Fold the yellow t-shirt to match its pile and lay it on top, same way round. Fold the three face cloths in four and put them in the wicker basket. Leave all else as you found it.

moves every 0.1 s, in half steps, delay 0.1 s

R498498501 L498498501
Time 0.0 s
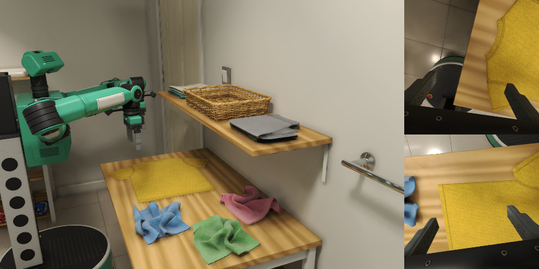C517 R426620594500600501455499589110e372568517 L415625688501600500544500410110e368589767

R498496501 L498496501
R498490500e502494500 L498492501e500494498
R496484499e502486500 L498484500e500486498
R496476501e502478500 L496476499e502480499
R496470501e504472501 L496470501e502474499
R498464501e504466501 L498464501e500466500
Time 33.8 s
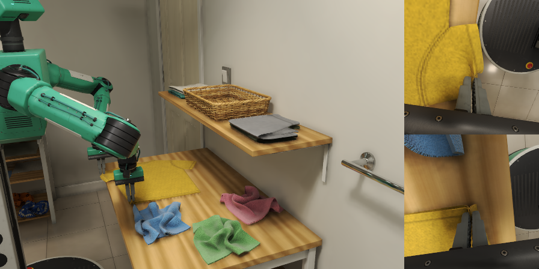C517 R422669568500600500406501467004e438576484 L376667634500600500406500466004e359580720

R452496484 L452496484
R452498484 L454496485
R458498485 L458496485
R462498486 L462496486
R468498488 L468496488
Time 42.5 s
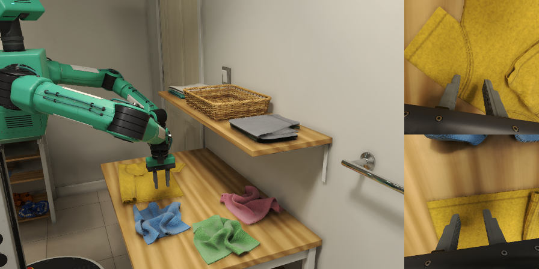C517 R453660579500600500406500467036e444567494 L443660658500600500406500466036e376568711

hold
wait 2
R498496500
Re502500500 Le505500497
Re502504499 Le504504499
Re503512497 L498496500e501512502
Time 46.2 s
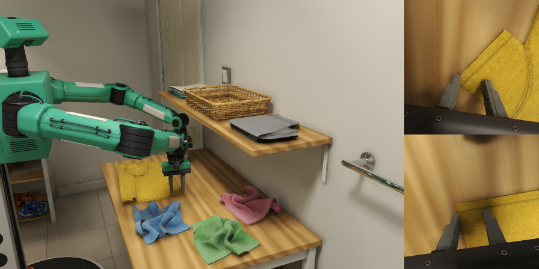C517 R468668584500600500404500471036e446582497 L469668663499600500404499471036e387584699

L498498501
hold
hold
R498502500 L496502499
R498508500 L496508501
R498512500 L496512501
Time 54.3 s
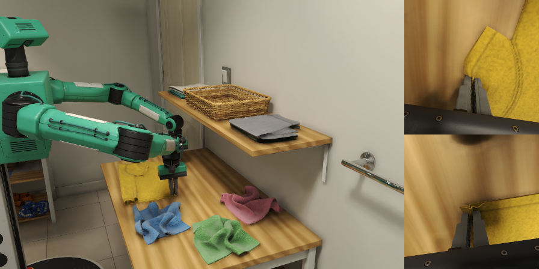C517 R464670582504600501404504471006e445584495 L464669662504600502404504471004e384584704

R490486498507500479500 L475468494505500481500
R490488498508500477500 L473466491508500477500e476472529
R490490498506500475500 L467468490508500475500e477472527
R490490498507500473500 L466470489509500473500
R488490497509500471500 L461472490509500473500
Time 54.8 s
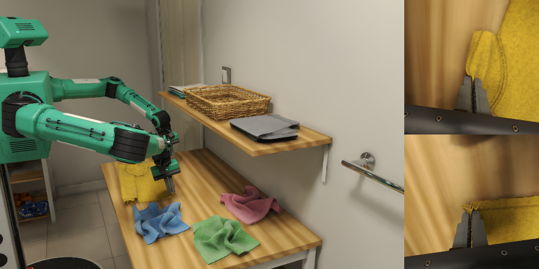C517 R463668582523597507407524472004e444583490 L457660660523597508407524472004e377577713

R488492497509500471500 L458474487507500473500
R486492497507500471500 L456476485507500473500
R486494497507500473500e496512493 L454480486508500475500
R486494497508500475500e496510493 L454482486508500477500
R486494497508498477500 L452486484508500477500
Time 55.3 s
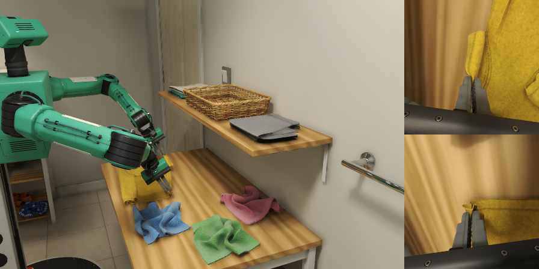C517 R460665581547587514416549475004e442585486 L446654657546588514416548475004e369576720

R486494497507498481500 L451488484507500479500
R487496495504500484500 L448492485504500484500
R487496495503500486500 L450498485503500488500e491512504
R484496496 L452502486504500493500
R484498496501500496500 L452504484
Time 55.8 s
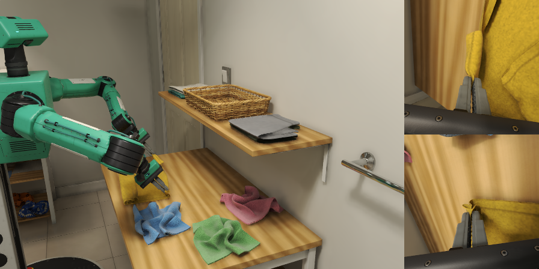C517 R457664580560578519426563477004e440589484 L434652653560578518425562477004e364579723

R488498497 L454510486500500498500
R488500497 L456514487
R488500497 L458516487
R489500495 L460518488
R489502495 L464520489e501516496
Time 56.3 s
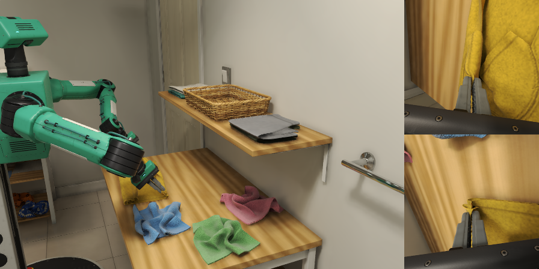C517 R454664579561577519427564478004e440590483 L422655649561577519427564478004e362584723

R490504498 L466522489
R492504498 L471522491
R492504498 L473522493
R492504498 L477520494
R494504499 L483518496
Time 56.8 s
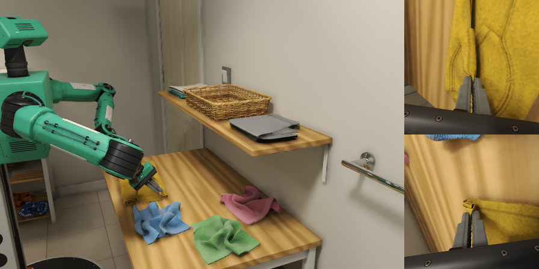C517 R452666579561577519427564478004e439591483 L414661647561577519426564478004e362589723

R496506499 L489516495
R498506500 L493512496
L496506499
hold
hold
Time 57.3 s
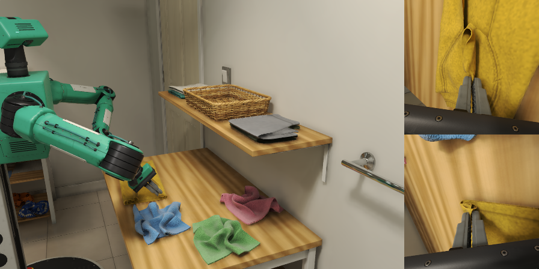C517 R451667578561577519427564478004e439592483 L411665646561577519426564478004e362592722

hold
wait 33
R492498498 L494498499
R486498497500500500510 L490498498500500500510
R487496495500500500507 L490496498500500500507
R491494496500500498509 L492492498500500500510
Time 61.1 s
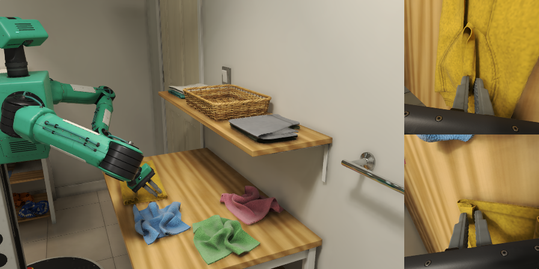C517 R449667578561577519426564478012e439592483 L410665646561577519426564478014e361593722

R490494498 L492490498
R490494498500500500506 L490490498500500500510
R486494497 L486492497
R484494496e501496502 L485494494
R481496495499500506500e503490503 L483496494499500504500
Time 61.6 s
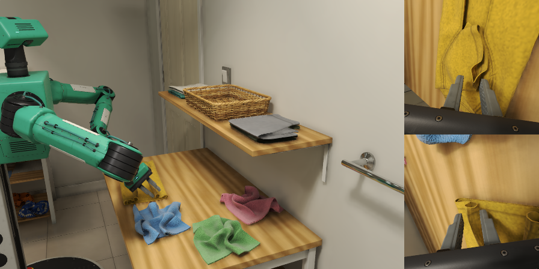C517 R447666577561577519427564478026e439593482 L408663645561577518426564478026e361592722

R481498495495500511500 L481496493498500510500
R481498493495500513500 L481498495497500514500
R481496495497500514500 L481498495497500514500e503484503
R481496495497500514500 L481496493495500513500
R481498495497500514500 L479496493495500513500
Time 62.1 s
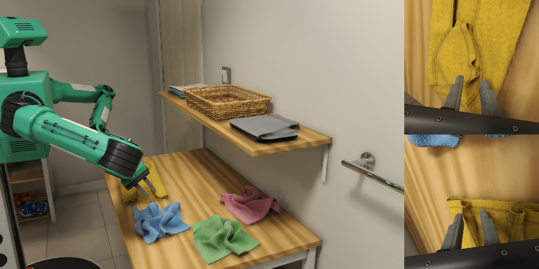C517 R442665576553583517421556476026e439590482 L403662644553583516420556476026e361591723

R481498495497502514500 L481498495497500514500
R481494495494500515505 L481496495496500516505
R481480493493500521500 L483482496493500521500
R483466494491500527505 L483470496491500527509
R483460496490500531500 L483462494490500531500
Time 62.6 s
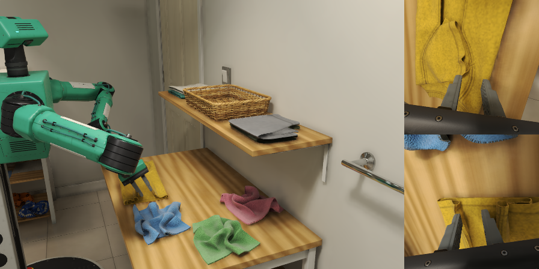C517 R437663574539591512413541474036e440587481 L399660643539591512413541474036e361587724

R483460496493500529500 L483462494490500531500
R488474497495502519500 L489476495493500519500
R494488499
L498498500
hold
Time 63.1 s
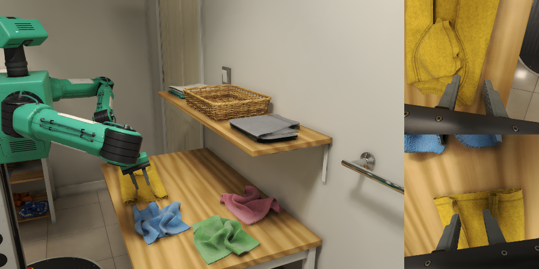C517 R435656573523597507407524472036e440581481 L396654641523597507407524472036e360580725

R498500500 B499501500
B494507500
B486518500
B480527500
B480526500
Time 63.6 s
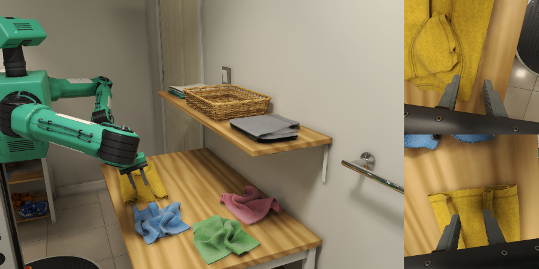C517 R430657576523597507407524472036e437581483 L392654644523597507407524472036e357580727

B487516500
hold
hold
hold
hold
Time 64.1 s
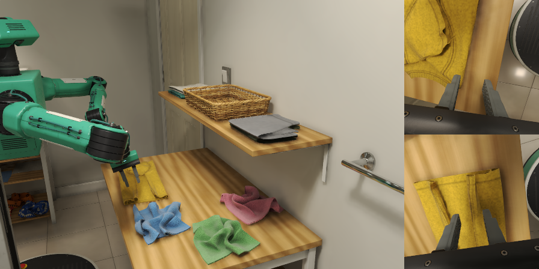C517 R424657580523597507407524472036e429581488 L385654648523597507407524472036e349580732

hold
hold
hold
hold
hold
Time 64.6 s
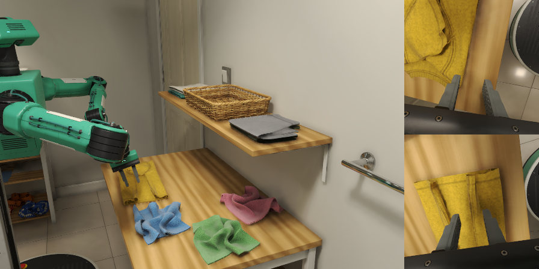C517 R424656581523597507407524472036e429581488 L385654649523597507407524472036e349580732

hold
R497498497500506500500 L506500491500506500500
R497500497501512502500 L516502483501512502500
R499502496501516502500 L522502477501514502500
R500502494501520502500 L523502473501516502500
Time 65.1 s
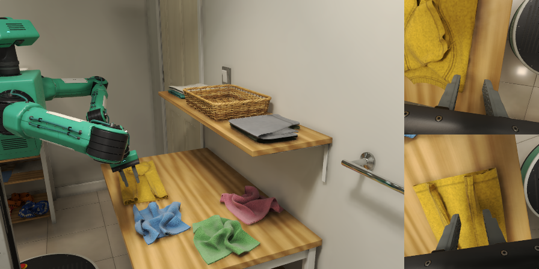C517 R423657580522597506405523478036e429581488 L387654646522597506405523478036e351580731

R498502493501522502500 L525502473501518502500
R495502495501522502500 L528502472501518502500
R495502495503524503500 L531502468501520502500
R498502493503526505500 L533504467501522502500
R498504491501528504500 L533504465501524502500
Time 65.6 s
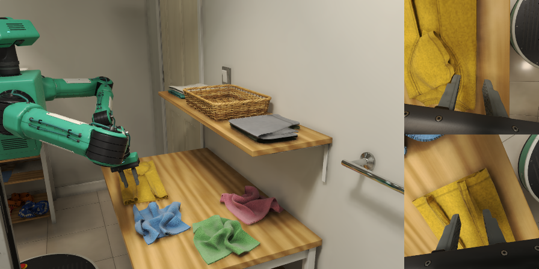C517 R423658579521598504402521499036e428583487 L395655639521598504402521495036e360579724

R496504493501528504503 L536502464501524502500
R495502495503528505500 L536502462501524502500e538494464
R496502493503530505500 L539504458501526502503e538494462
R496504493503532505500 L539506458501528504500e536496462
R496504493503532503500 L541506459501528504500e538494456
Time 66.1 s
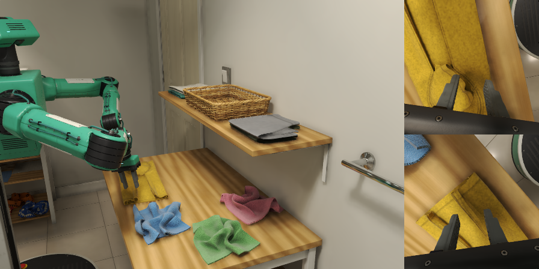C517 R423659576516599500405516525039e427585486 L405657628518598501403517518039e370578715

R496504493503532503500 L544504457501528502500e536500455
R494504492503534505500 L544504455501528502500e534504455
R494504492503534505500 L542504455501530504500e532504454
R496504493503532505500 L544504457501530504500e533498449
R496504493503532505500 L544504457501530502500e531500448
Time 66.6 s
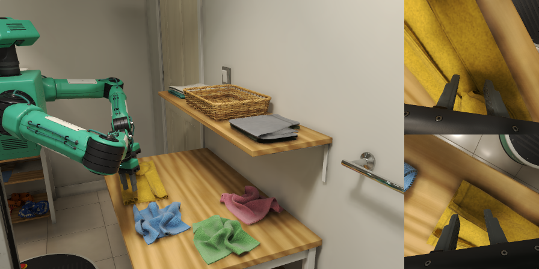C517 R422660574512599499416511554039e426588484 L417659616513599499411513543039e380578703

R496504493503534505500 L544504455503530503500e530508446
R496502493501532504500 L544504455501530502500e528508445
R495502495501530504503 L544506457501528502500e526508445
R495502495503530505500 L543504461501528502500
R495504495503530505500 L541504459501528504500
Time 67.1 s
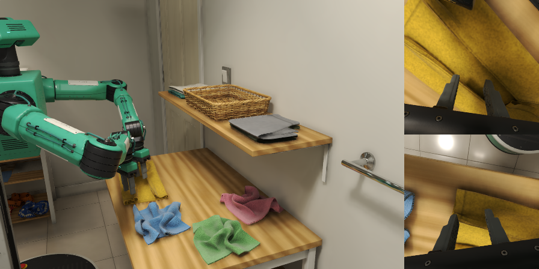C517 R421662572507600498435506576042e424590482 L430660604509600498425508566039e387579688

R495502495503528505500e496498493 L539504460501528504500
R495502497503526503500 L539504460501526502500
R497502497501524502500 L538502464502526500500
R495502497501522502500 L535504466501524502503
R497500497501520502500 L533504467501522502500
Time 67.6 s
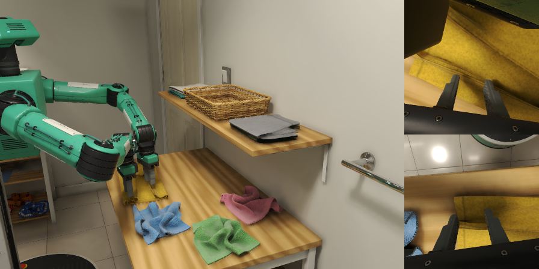C517 R421663571503600499456502590042e423591480 L441662594505600498444504583039e392581674

R497502497501520502500 L533504467501522502500
R497502497501518502500 L530502470501522502500
R497500497501514502500 L530502472502520500500
R498498500501508502500 L525502475502518500500
R498498500 L522500477501516502500
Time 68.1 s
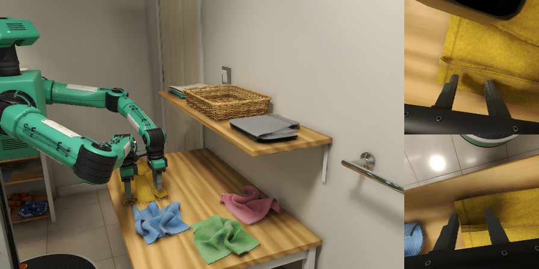C517 R420664570500600500471500596042e421592478 L449663585502600499461501592042e395585660

L522500479500514502500
L519500482500512500500
L511500490500508498500
hold
L498498501500500500500
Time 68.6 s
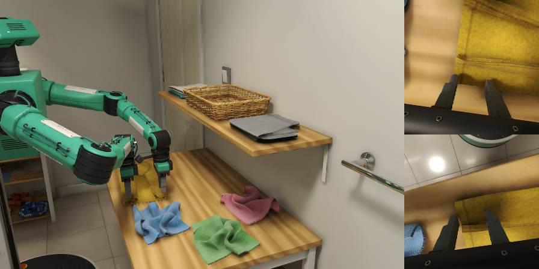C517 R420664570500600500471500596042e421592478 L454664581500600500471500596042e395586650

hold
hold
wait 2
R497498503 L495498503
hold
L497498503
